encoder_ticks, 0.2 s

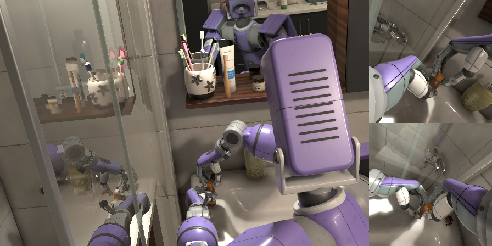R joints 87 42 -49 76 62 -66 1, 654 -245 94, 0 -1 -100, 93 37 0, 25, tips 15 27 125, 21 66 125, 4 67 125, -12 67 122. L joints 81 -9 -67 39 -137 1 -102, 657 -239 53, 12 -94 -33, -99 -10 -6, 25, tips 15 -25 124, 21 -65 125, 4 -65 125, -13 -61 121. Torso joints 416. Camera -292 635 938, 69 -58 -42, -68 -72 -12
3038,2521,1495,2911,2752,1301,2064,25,15,27,125,21,66,125,4,67,125,-12,67,122,2967,1948,1289,2490,490,2063,887,25,15,-25,124,21,-65,125,4,-65,125,-13,-61,121,416

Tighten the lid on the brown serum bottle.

3038,2519,1494,2908,2751,1301,2063,25,15,27,125,21,67,125,4,67,125,-12,67,122,2968,1947,1285,2486,492,2059,888,10,16,-63,108,20,-43,117,4,-54,121,-12,-58,120,416
